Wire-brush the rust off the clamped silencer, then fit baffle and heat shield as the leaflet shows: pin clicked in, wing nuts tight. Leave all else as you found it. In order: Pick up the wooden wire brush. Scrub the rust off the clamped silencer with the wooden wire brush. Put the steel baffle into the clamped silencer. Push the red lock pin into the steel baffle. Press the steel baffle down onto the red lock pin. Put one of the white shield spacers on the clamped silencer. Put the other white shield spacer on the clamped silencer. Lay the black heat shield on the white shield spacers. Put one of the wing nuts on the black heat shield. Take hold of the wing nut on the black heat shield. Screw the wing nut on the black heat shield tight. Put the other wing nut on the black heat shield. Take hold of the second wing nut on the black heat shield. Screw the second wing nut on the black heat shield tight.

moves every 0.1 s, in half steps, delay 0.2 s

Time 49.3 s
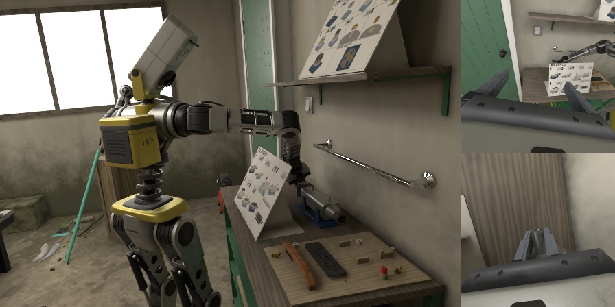C513 R576626585527587541592464518023e548536506 L422510627595530502498514401110e346558603

R503498490500500496500
R501500490
R501500488
R503500488
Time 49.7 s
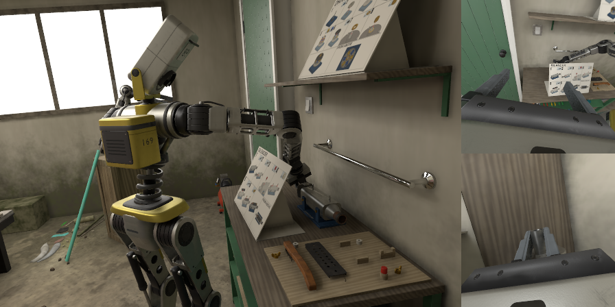C513 R576626583528587541591462517023e549535503 L422510627595530502498514401110e346558603

R503500488
R501498488
R501498488
R503498488
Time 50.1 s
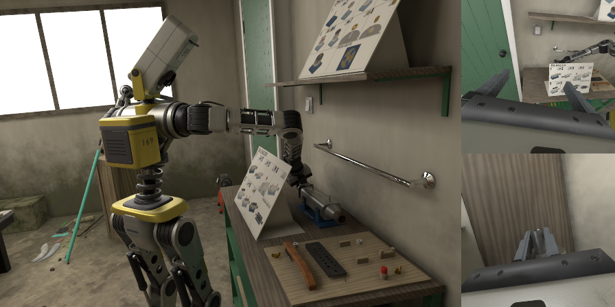C513 R577626580528587541591462517023e549535501 L422510627595530502498514401110e346558603

R503500488
R501500490
R501500490
R503498488
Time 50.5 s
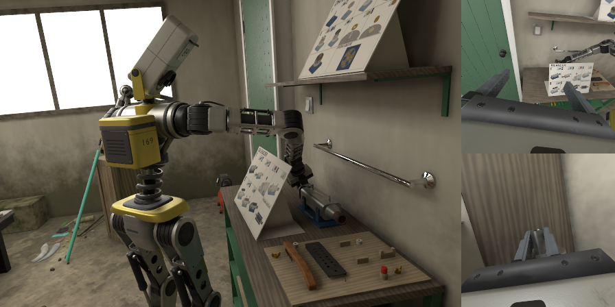C513 R577626578528587541591462517023e550535499 L422510627595530502498514401110e346558603

R503498488
R503498490
R501500490
R501500488
